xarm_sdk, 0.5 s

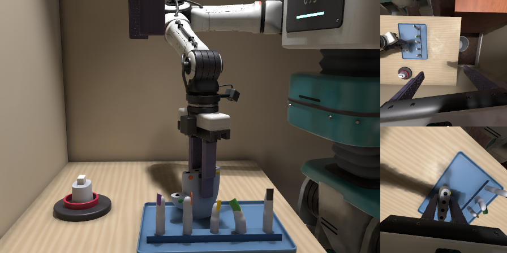R 343 -55 63, 1 0 -100, -31 95 0, 35. L 490 236 377, 0 0 -100, 0 100 0, 128. Base. Camera 538 687 351, -22 -96 -20, -98 22 1
right.set_servo_cartesian([343.1, -55.4, 63.1, -179.8, 0.3, -161.8])
right.set_gripper_position(231)
left.set_servo_cartesian([489.7, 236.0, 376.8, -180.0, 0.0, -179.9])
left.set_gripper_position(850)
base.move(0.0, 0.0, 0.0)

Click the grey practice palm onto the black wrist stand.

right.set_servo_cartesian([345.1, -55.8, 77.1, -179.9, 0.3, -161.8])
right.set_gripper_position(0)
base.move(0.2, 0.0, 0.0)
